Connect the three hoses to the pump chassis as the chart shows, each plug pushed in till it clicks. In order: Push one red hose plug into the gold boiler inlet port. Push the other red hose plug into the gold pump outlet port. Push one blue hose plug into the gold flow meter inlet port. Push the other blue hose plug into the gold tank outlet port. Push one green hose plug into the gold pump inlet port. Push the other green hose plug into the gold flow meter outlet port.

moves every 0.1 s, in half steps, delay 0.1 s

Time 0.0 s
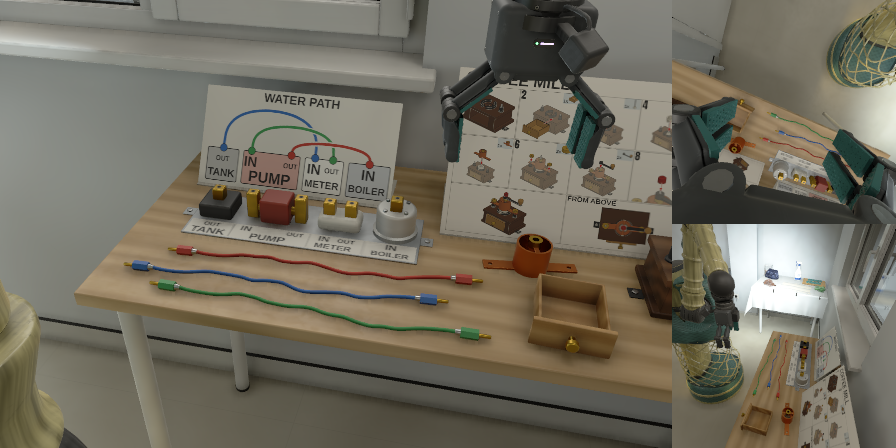C534 R544572380500600500400500508112e443472327

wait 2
R500502503500502500500
R502506504499504499500e507500504
R503512508497508500500e513502503
R505516512497510500500e517502507
R507520517497514500500e519504512
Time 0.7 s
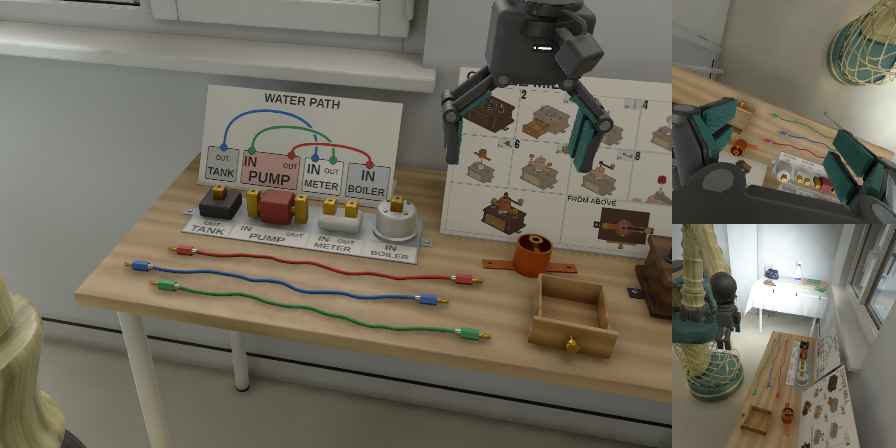C534 R545574382500600499401500514112e446472329

R507522522496516499500e523504513
R509528524496518499500e529504512
R509530526496522499500e532504515
R509536529497524497500e536508516
R511540533496526496500e538510518
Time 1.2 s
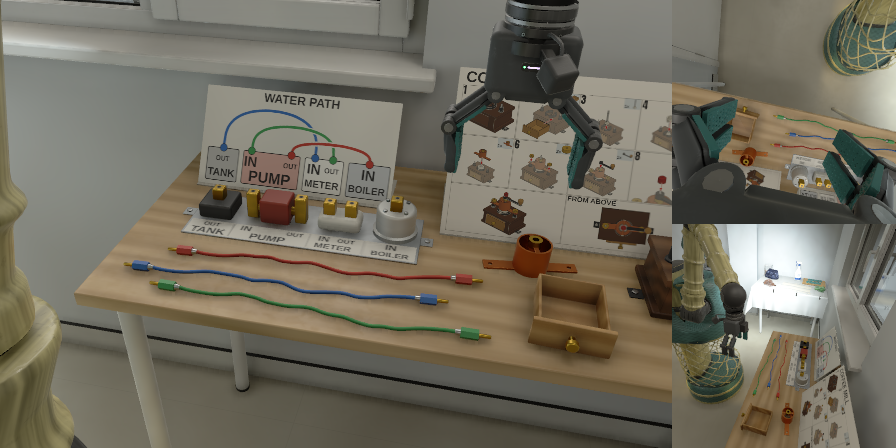C534 R547581388500600495405502530112e452473332

R509542535496528496500e542510519
R509544538496528496500e545510521
R509548538498530496500e548514521
R507550541498532496500e549516520
R505552542498534496500e552518519
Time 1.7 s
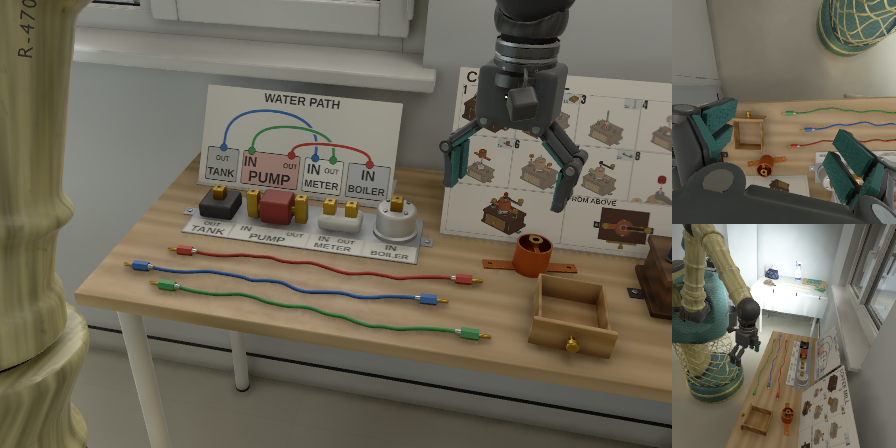C534 R550595399501600490419507558112e467478339

R507552544500534494500e552518519
R506552545502534494500e552520519
R501554544502536494500e552522519
R501554544501536496500e554524518
R501552544504536496500e552526517
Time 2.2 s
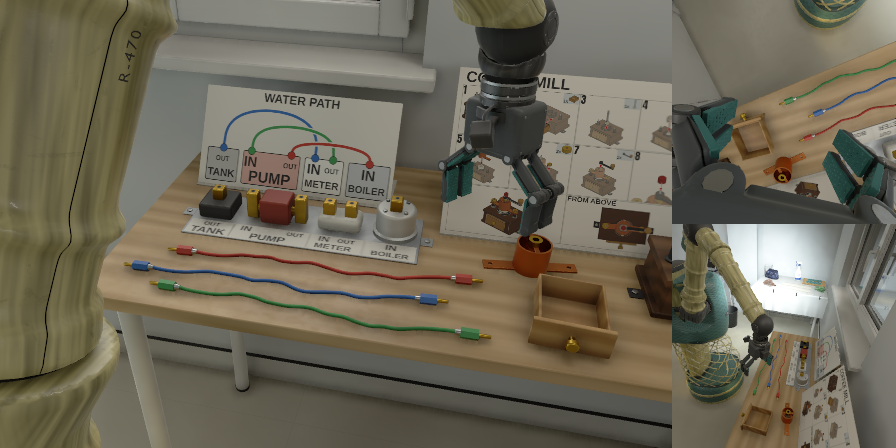C534 R551609410503599489441510580112e478482345

R500550543505534497500e549524514
R495548541505534497500e550526513
R497546540505534497500e549526511
R497544540505534497500e546526511
R494542537507532498500e545526510
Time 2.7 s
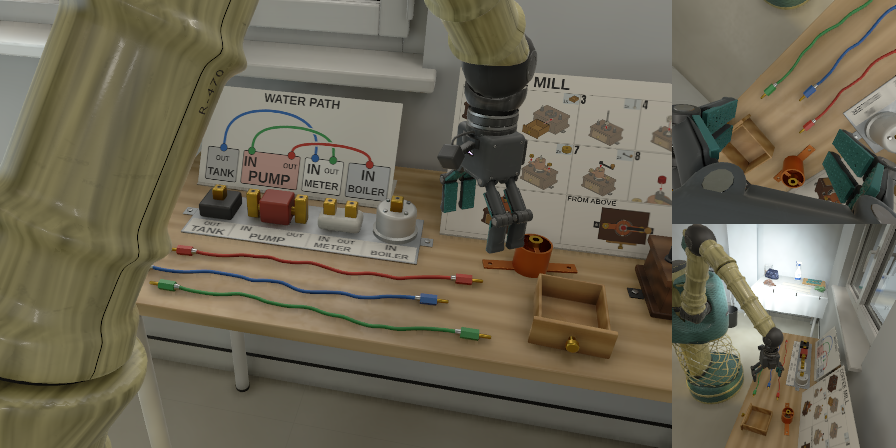C534 R551624423502600492474508596112e494491350

R494540534507530498500e540524509
R495534533506528500500e539524508
R495532530506526500500e536524505
R496530526506524500500e531522504
R496524523506522500500e527518503
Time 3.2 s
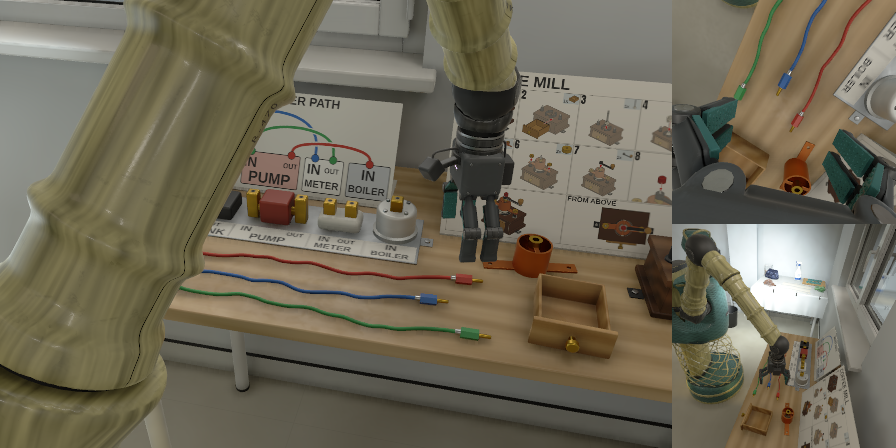C534 R550634432501600496501504600112e504498353

R496518520506520500500e524514503
R495516517504516501500e520514502
R497514513504512501500e516512500
R496510510503508500500e511508499
R498504506503506500500
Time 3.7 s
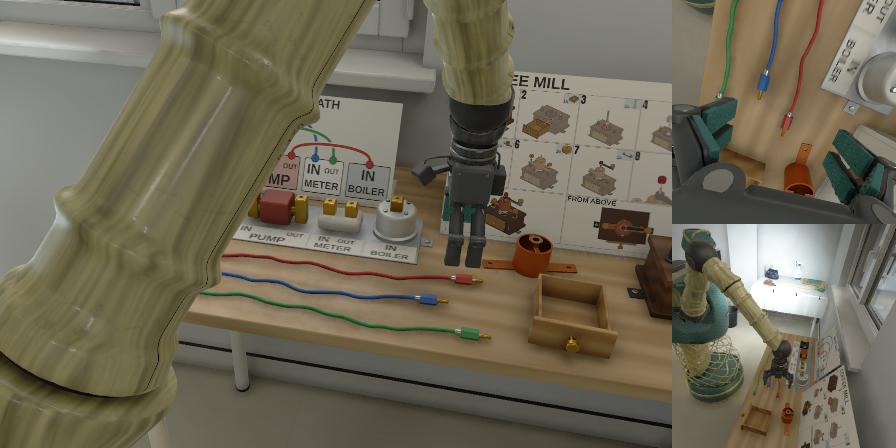C534 R549638436500600499515501599112e509502354

hold
hold
R499498501500500500500
hold
R499504501500500500465
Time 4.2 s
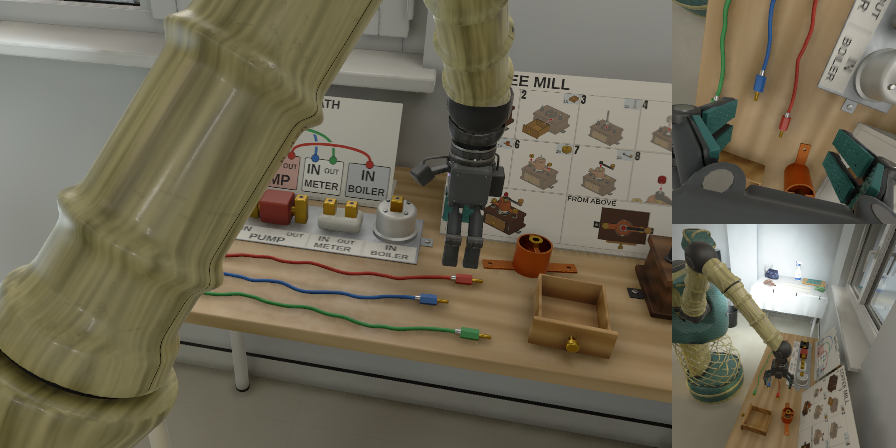C534 R549639436500600500516500599112e509502354

R499514501
R499532504500500500460
R498550509500500500460
R499556510500500500460
R500548506500500500466
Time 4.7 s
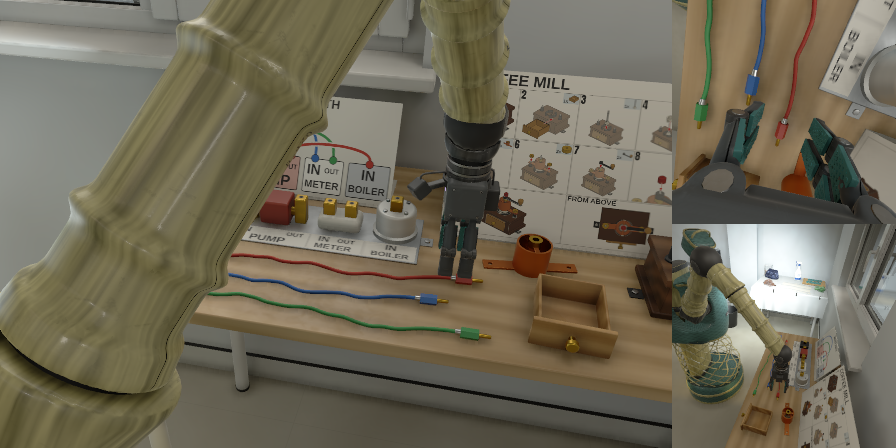C534 R549647438500600500516500599057e510505358

R499536501e515520513
R499524499
R499512499
R497504500
R497500500
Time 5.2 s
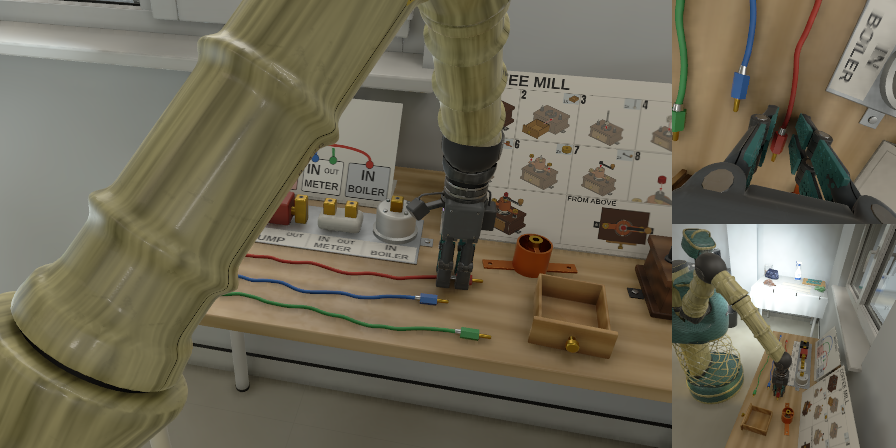C534 R549655438500600500516500599026e513510362

R499500499
hold
hold
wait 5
R499498499500500500474
hold
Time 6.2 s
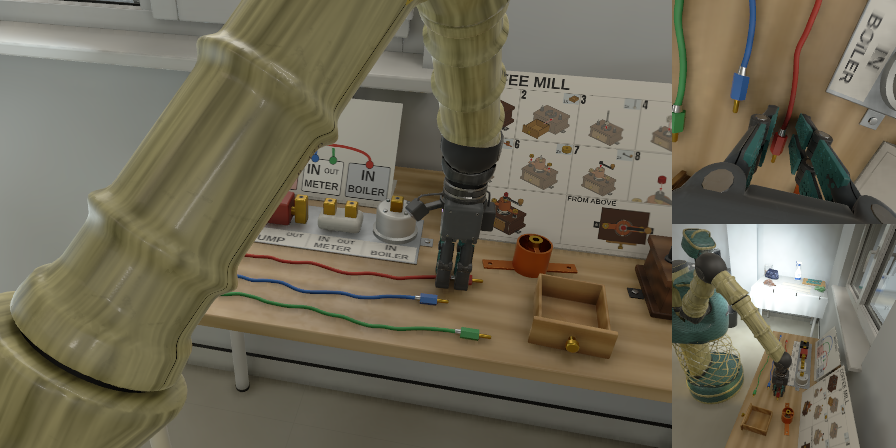C534 R549655438500600500516500599026e513510363

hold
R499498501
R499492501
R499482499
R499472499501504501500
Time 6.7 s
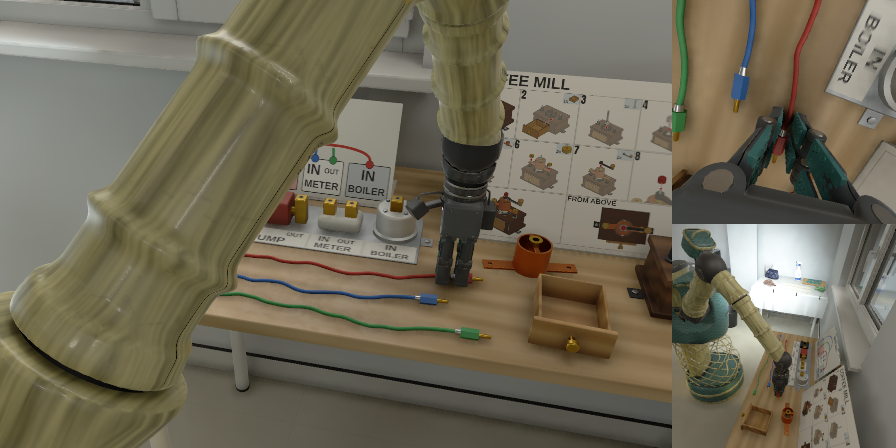C534 R549654438500600500516500599015e513510362

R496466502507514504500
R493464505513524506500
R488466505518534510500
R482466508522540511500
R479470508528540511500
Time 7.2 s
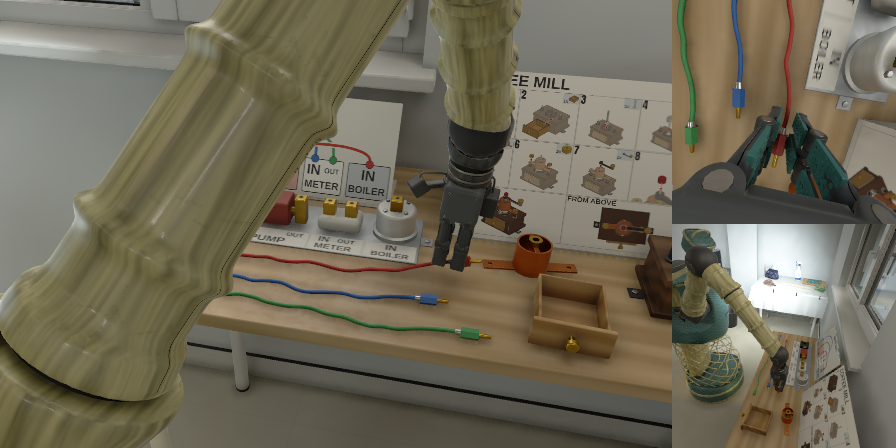C534 R546644440495599514541489590016e513503352

R477470511530540511500
R477472511530540511500
R477474514533538511500
R474476514536536511500
R475474513539534510500
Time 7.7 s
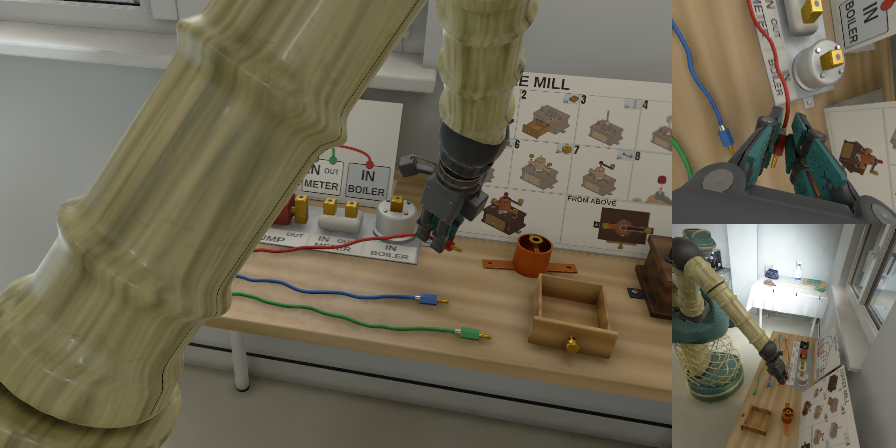C534 R541638443495591542570473566015e515499340

R474474514539532510500
R472476513540530512500
R472478513540528512500
R474478514542526513500e584560430
R475478516540524512500e569558452
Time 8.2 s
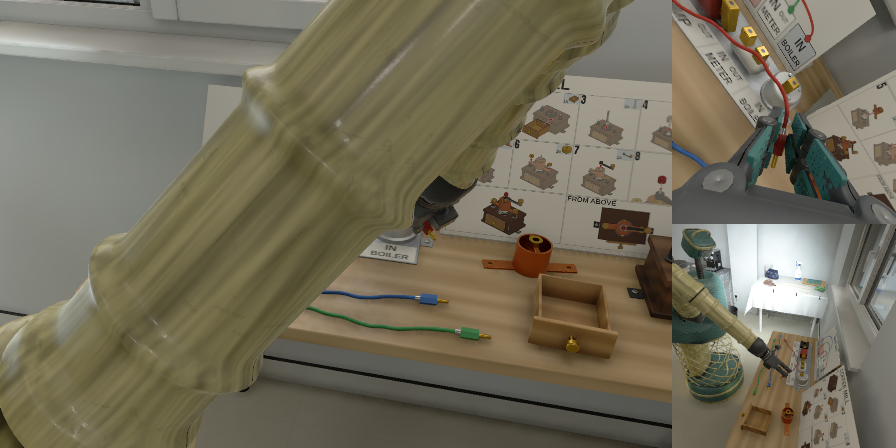C534 R534631447504569572588464530015e529504322

R474480517540520512500e555552471
R473478519543518514500e553558483
R474478520545518519500e567578482
R476480521547518520500e583608482
R477480525547516520500e588632485
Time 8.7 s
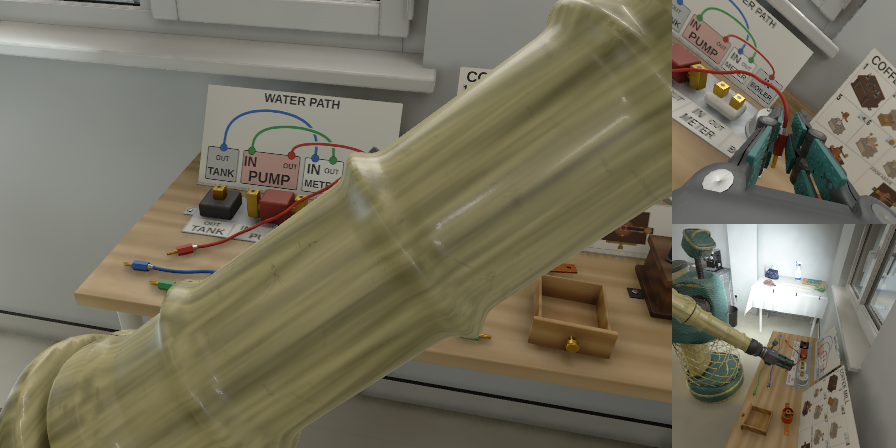C534 R527625452513538592596472498015e545520314

R478482528545514521500
R481484531544512523500
R486490533538508520500
R495494536529504515500
R501498538516502509500e518568524
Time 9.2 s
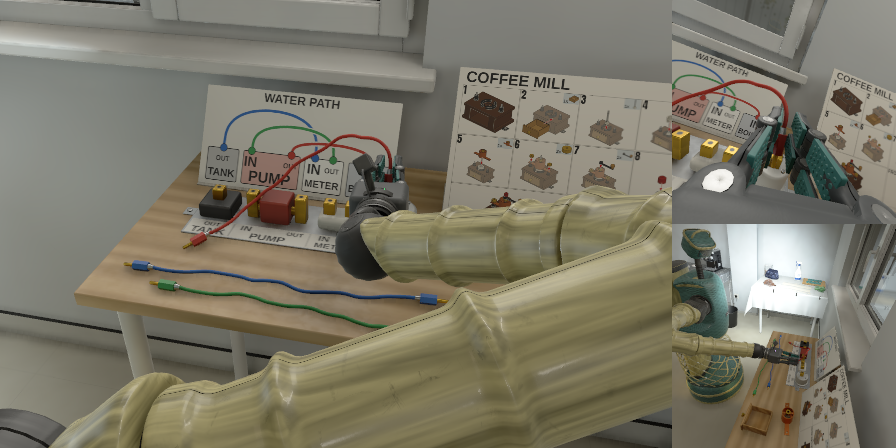C534 R523621461521503598598498479015e566560315

R504502538507500504500e505534531
R505504531e497506527
R503504521e496496520
R501502508500500500500e497498513
R499500504
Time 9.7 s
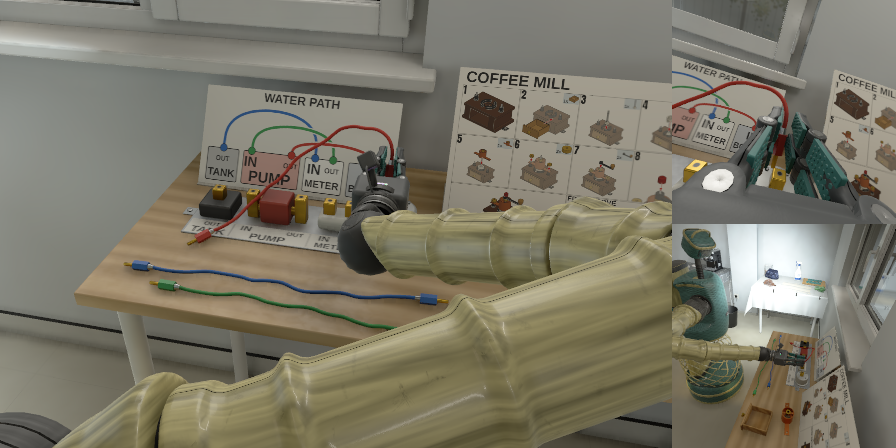C534 R524622468521500598598500479015e566563321

hold
hold
hold
hold
hold
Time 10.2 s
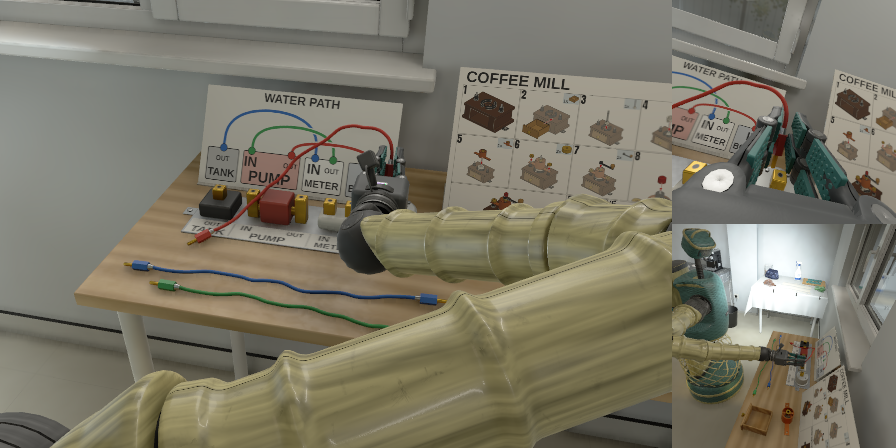C534 R524622468521500598598500479015e566563321

R500498500
R500500500
R508508499500500503500
R520516499502500507500
R521520497
R513520498500500503500
